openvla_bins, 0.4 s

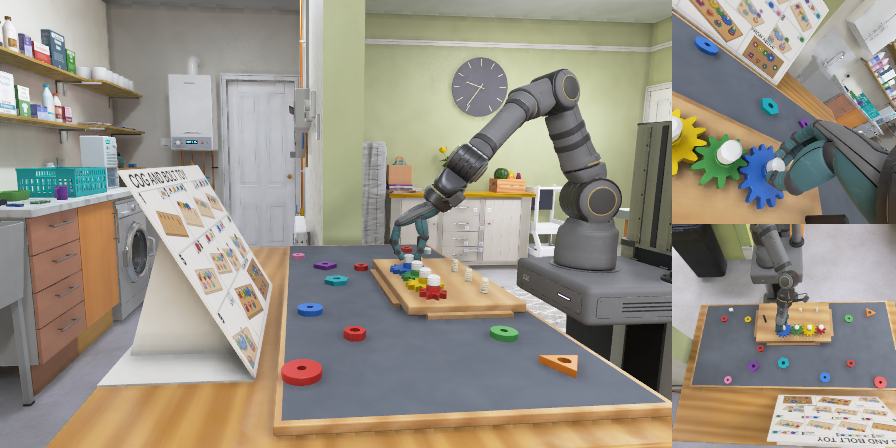R 152 64 927, 0 99 14, -94 -5 33, 17, tips 13 25 104, 18 55 105, 4 55 105. Base. Camera 265, 1 -99 -14

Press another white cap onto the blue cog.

128 126 128 128 128 128 46 128 127 128 128 128 128 127 128 128 128 128 128
